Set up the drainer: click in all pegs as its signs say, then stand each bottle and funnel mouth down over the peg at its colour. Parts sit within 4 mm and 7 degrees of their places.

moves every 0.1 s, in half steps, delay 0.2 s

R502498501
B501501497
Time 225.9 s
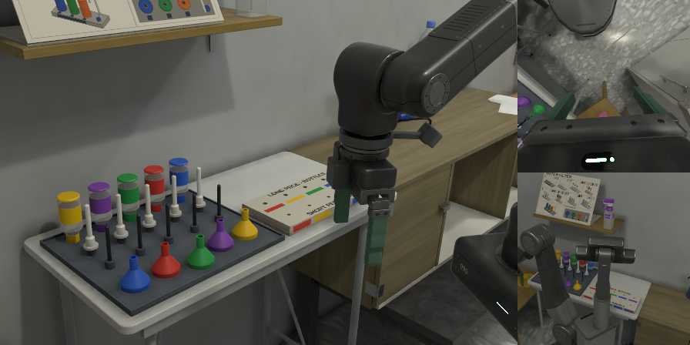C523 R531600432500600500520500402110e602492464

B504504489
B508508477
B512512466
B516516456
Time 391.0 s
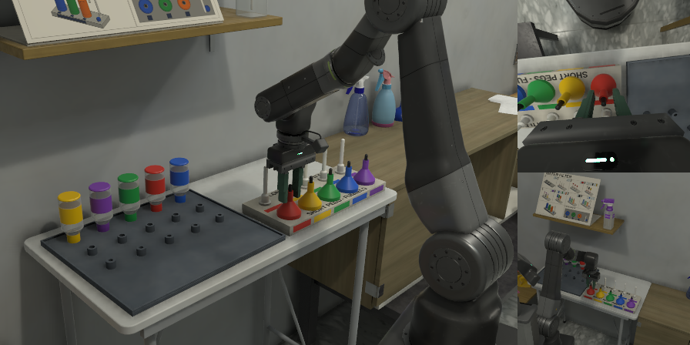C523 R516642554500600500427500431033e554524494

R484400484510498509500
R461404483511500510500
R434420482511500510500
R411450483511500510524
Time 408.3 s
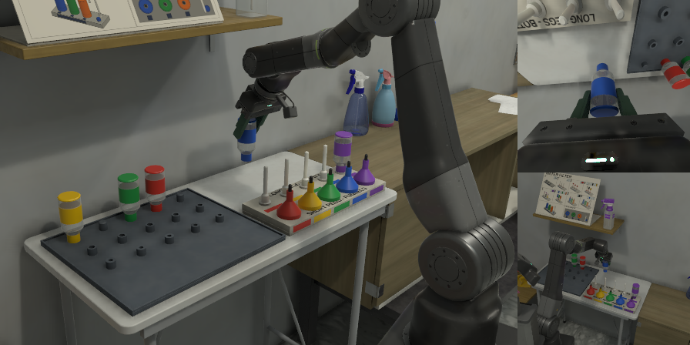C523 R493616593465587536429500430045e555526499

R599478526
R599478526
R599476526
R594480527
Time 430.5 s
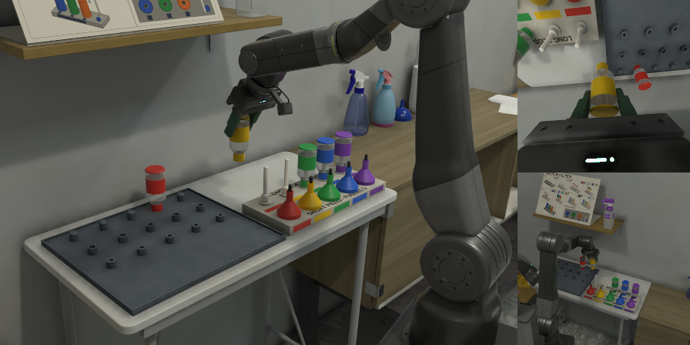C523 R488607571465586536428500430045e562520483

R594496541
R570514531501502498500
R541526518
R517520506
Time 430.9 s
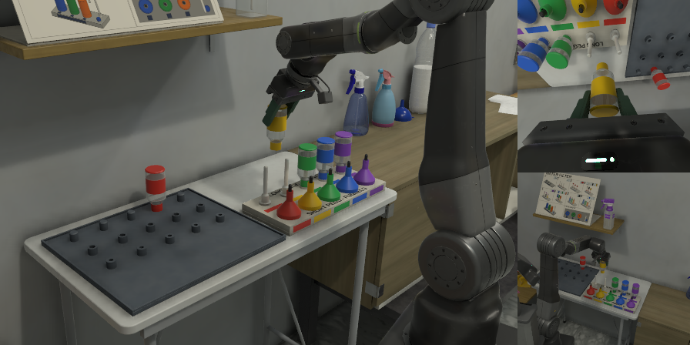C523 R510604581465586536428500430045e569519483

R506506500
hold
hold
hold
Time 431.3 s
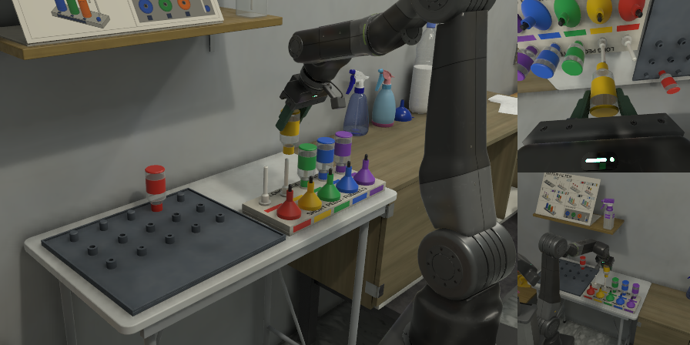C523 R515608583465586536428500431045e570519485

hold
R499500497
hold
R499500497
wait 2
R499500496
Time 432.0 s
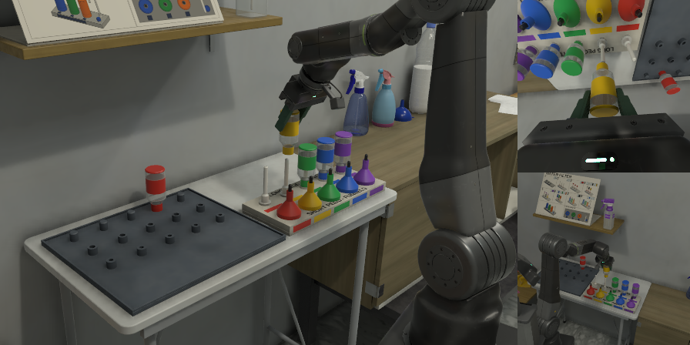C523 R515608583466587536428500431045e570519485

R501504492
R501516492
R501532496
R501550498
R500564500
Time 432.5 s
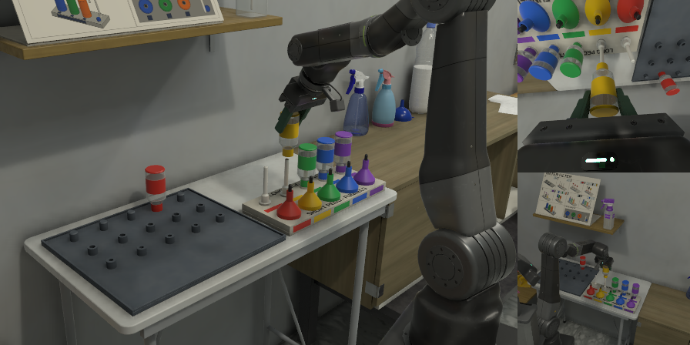C523 R515610582466586537428500431045e570519485

R501568498
R501566498
R501556498
R501546498
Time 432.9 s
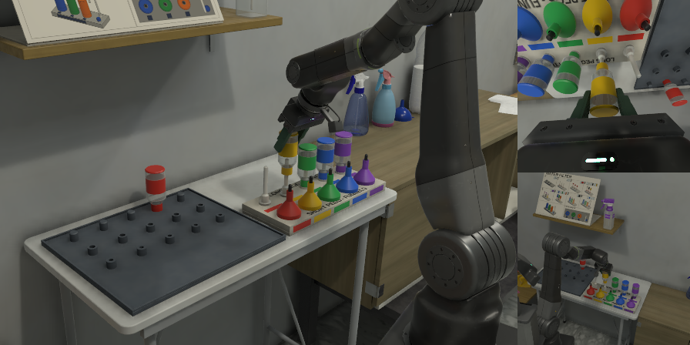C523 R515623582466587536428500431045e566521490

R501530498
R503518499
R503506499
R501502498
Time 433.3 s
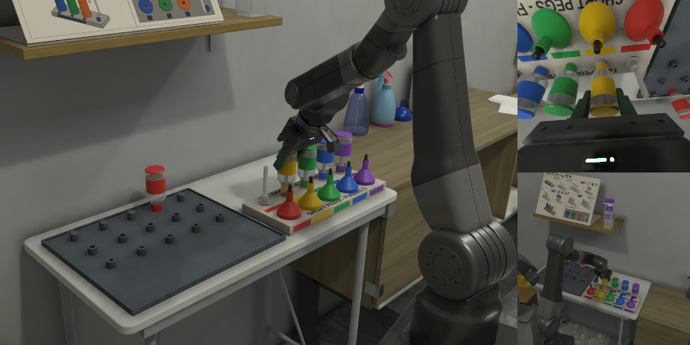C523 R515633582466587536428500431045e562523495

hold
R501498498
hold
hold
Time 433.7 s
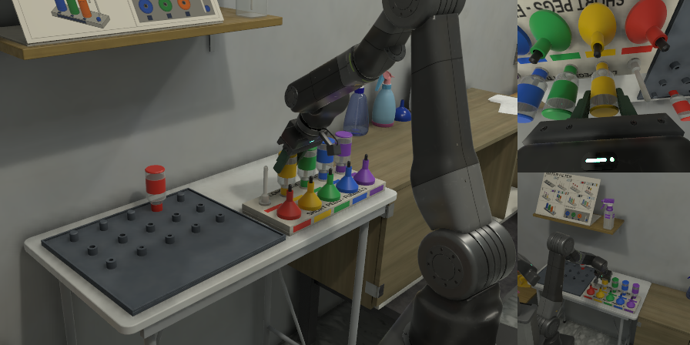C523 R515634582466587536428500431045e562523495

R501498498500500500512
hold
hold
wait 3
R501482498
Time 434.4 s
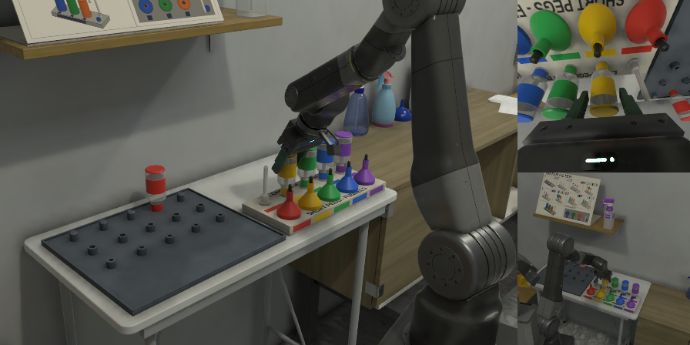C523 R515634582466587536428500431057e562523495

R499450497
R497422495
R494404492
R480404483
